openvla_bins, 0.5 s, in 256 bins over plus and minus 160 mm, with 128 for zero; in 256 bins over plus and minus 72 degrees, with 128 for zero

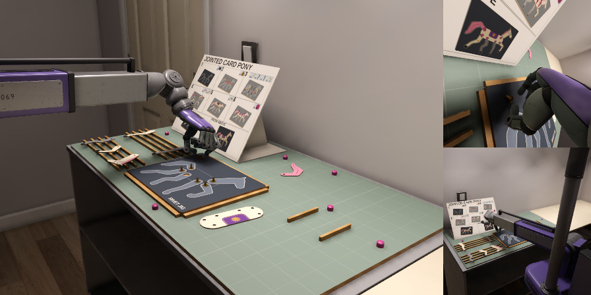R -62 25 1204, -10 100 1, 95 10 -28, 8, tips 17 29 104, 18 67 105, 6 36 86, -9 31 78, -18 32 69. Base. Camera 452, 0 -94 -33

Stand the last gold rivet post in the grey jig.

128 136 130 113 126 133 21 128 128 128 128 128 128 128 128 128 128 128 128 128 128 128 128 128 128
